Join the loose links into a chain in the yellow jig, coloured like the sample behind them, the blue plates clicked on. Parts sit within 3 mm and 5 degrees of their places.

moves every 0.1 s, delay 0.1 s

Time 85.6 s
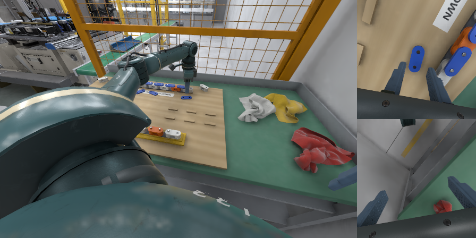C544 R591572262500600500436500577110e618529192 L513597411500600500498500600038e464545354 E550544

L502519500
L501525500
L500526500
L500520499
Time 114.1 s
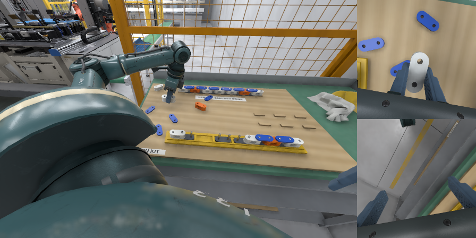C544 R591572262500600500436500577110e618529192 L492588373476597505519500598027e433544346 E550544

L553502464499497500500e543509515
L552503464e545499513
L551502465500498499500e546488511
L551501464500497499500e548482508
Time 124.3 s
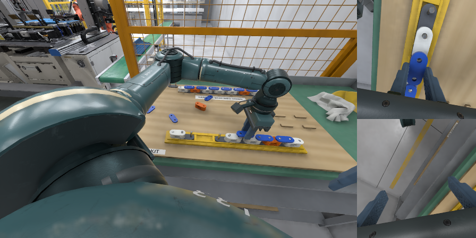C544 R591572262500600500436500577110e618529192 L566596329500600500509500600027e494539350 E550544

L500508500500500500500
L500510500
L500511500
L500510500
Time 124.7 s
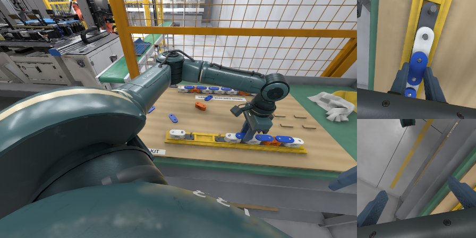C544 R591572262500600500436500577110e618529192 L567599329500600501509499600027e495541349 E550544

L500513500
hold
hold
L499507500
L499502500
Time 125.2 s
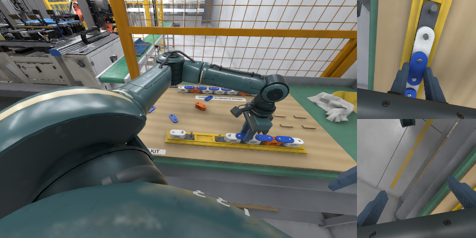C543 R591572262500600501436500577110e618529192 L567600329500600501509499600027e495541350 E550544

L500499500
L500497500
hold
L500499500
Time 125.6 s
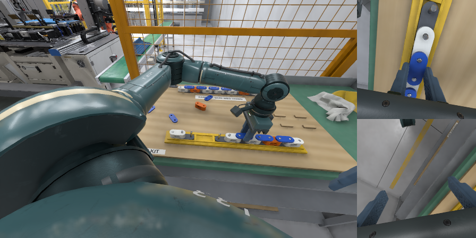C544 R591572262500600500436500577110e618529192 L567599329500600501509499600027e495541349 E550544

hold
hold
hold
L500500500500500500511
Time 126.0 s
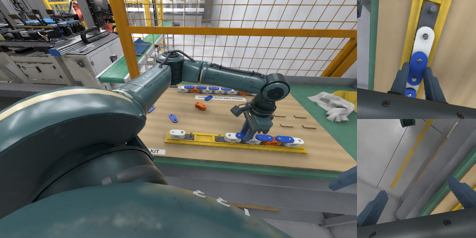C544 R591572262500600500436500577110e618529192 L567599329500600501509499600027e495541349 E550544

hold
hold
hold
L500495500
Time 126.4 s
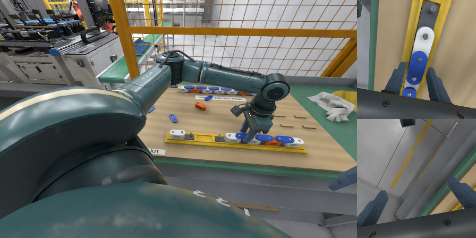C544 R591572262500600500436500577110e618529192 L567599329500600501509499600038e495541349 E550544

L500486500
L500478500
L500474500
L500476500
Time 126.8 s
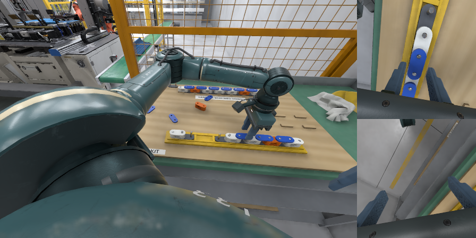C544 R591572262500600500436500577110e618529192 L567593329500600501509499600038e495539349 E550544

L500483500e499489500
L500491500
L500497500
hold
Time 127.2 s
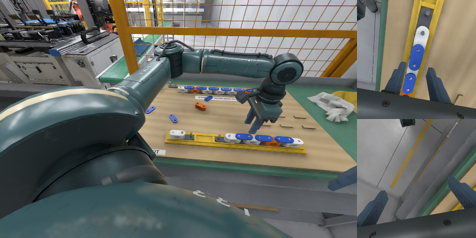C544 R591573262500600500436500577110e618529192 L566586329500600501509499600038e494535349 E550544

hold
hold
B499502495
B494508482
B487517465
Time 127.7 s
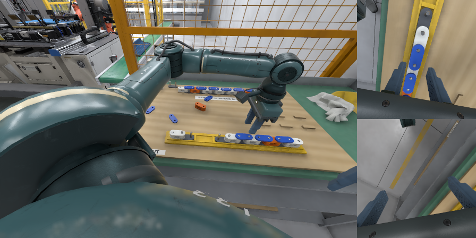C544 R591573262500600500436500577110e618529192 L566586329500600501509499600038e494535349 E550544

B481525451
B479528444
B480527444
B483523452
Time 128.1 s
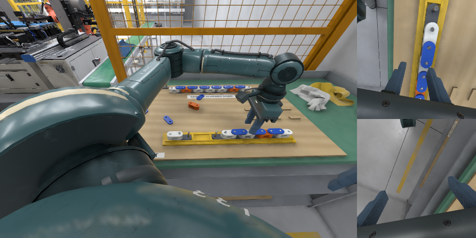C544 R591573262500600500436500577110e618529192 L567586329500600501509499600038e495535349 E550544

B488516467
B495507485
hold
hold
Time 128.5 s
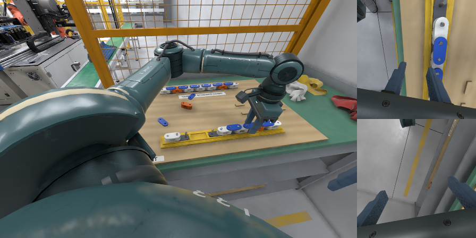C544 R591572262500600501436500577110e618529192 L567586329500600501509499600038e495535349 E550544

hold
hold
hold
hold
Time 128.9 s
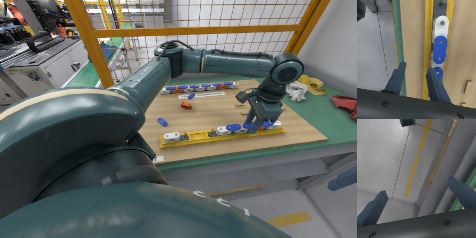C544 R591573262500600500436500577110e618529192 L567586329500600501509499600038e495535349 E550544

L493501507500498500518
L484501516501494500500
L473502527501490500500
L464502535501487500500
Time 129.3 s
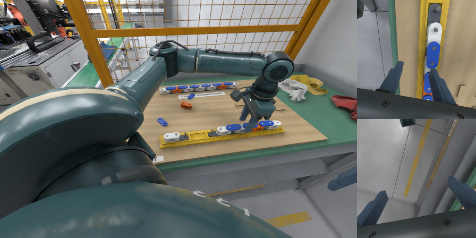C544 R591573262500600500436500577110e618529192 L562586333500600502503498600052e491535351 E550544

L459503540502484500500
L459503541502482500500e454500505
L459503541502481500500e456499501
L459503541503481500500e457499499
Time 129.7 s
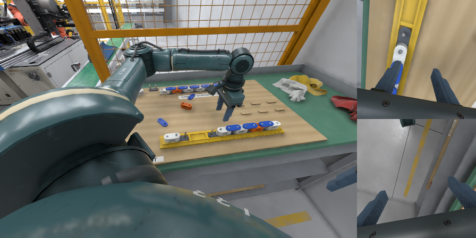C544 R591573262500600500436500577110e618530192 L544589351500600504478496597056e472537354 E550544

L459503540503480499500
L459502541503480499500
L460503541502480499500
L460502542503479499500
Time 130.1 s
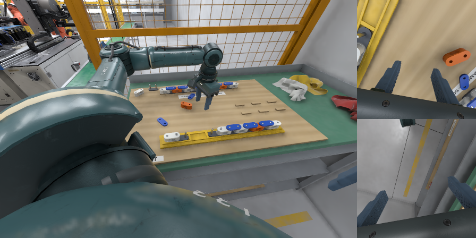C544 R591572262500600500436500577110e618529192 L526589369500600508450493586056e454537353 E550544

L459503541503478499500
L459503540503478498500
L459503540503479498500
L460502541503479498500
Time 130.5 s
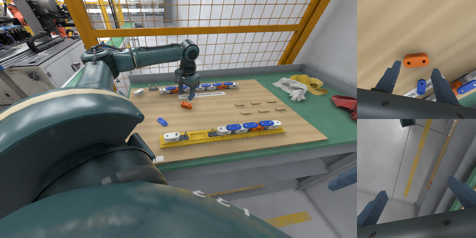C544 R591572262500600500436500577110e618529192 L508590387499599511424492564056e442538350 E550544

L460502541503479498500
L459503541503479498500
L459503541503480497500e493498498
L459503541503481497500e496498499
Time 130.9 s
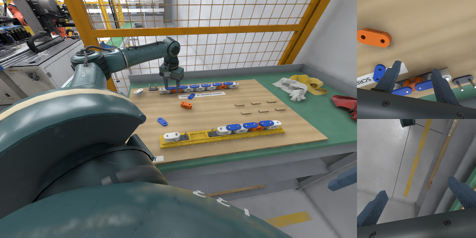C544 R591573262500600500436500577110e618529192 L490591405499599514407493537056e435539347 E550544

L459502542504481497500e500500500
L459503541503482498500e505501503
L461503540503484498500e512501506
L464504538503485498500e517501507
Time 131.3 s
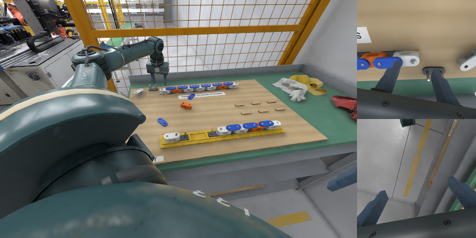C544 R591573262500600500436500577110e618529192 L472593423499598518400497509056e436539347 E550544

L470506531502488498500e521501508
L478509523502492499500
L488510514502495500500
L496509507501497500500
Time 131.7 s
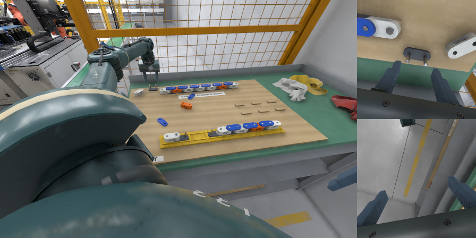C544 R591573262500600500436500577110e618529192 L459596435498598520400500492056e444540351 E550544

L499505503
hold
hold
L502507500500500499500
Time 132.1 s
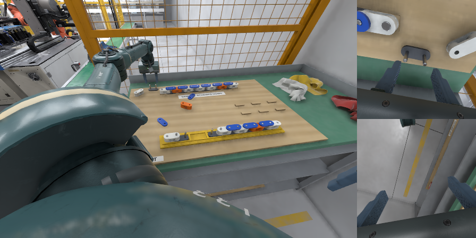C544 R591573262500600500436500577110e618529192 L459598437498598520400500490056e447541351 E550544

L504514500
L503519500500500499500
L501520500
L500516500
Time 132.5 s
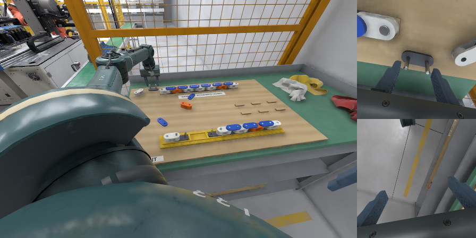C544 R591573262500600500436500577110e618529192 L460605437499598520400501490056e448543352 E550544

L501510500
L500504500
L500501500
hold
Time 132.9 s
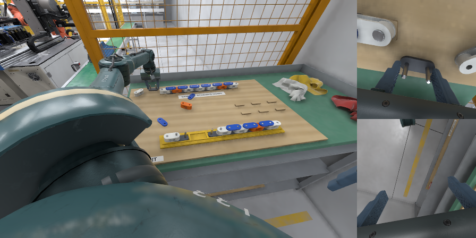C544 R591573262500600500436500577110e618529192 L460608437499598520400501490056e449545352 E550544

hold
L500500500500500500460
L500500500500500500460
L500500500500500500460
L500500500500500500460
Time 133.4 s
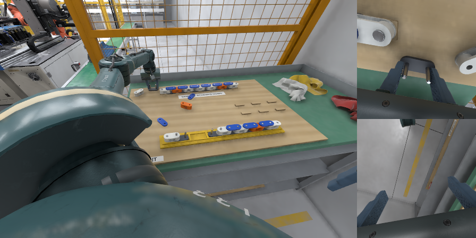C544 R591573262500600500436500577110e618529192 L460608437499598520400501490046e449545352 E550544

L500499500500500500490
L500493500500500500490
L500484499500499500490
L503469494
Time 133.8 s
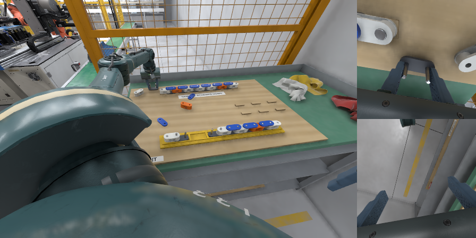C544 R591573262500600500436500577110e618529192 L460606437499598520401501490045e449545352 E550544

L508458488
L515465476
L521479466
L526489459
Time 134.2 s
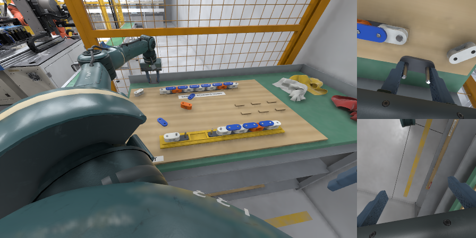C544 R591573262500600500436500577110e618529192 L465591429499598521401501489045e439539349 E550544

L530495452499499499500
L533500447
L534502446499499500500
L533502447
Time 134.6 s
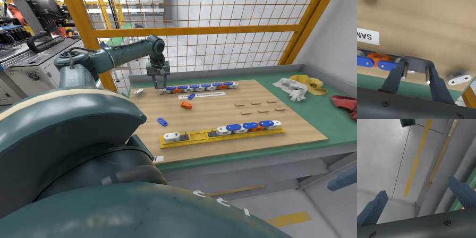C544 R591573262500600500436500577110e618529192 L478589408498598521401501488045e427539343 E550544

L533501447
L533501447
L534501447499499499500
L534501447
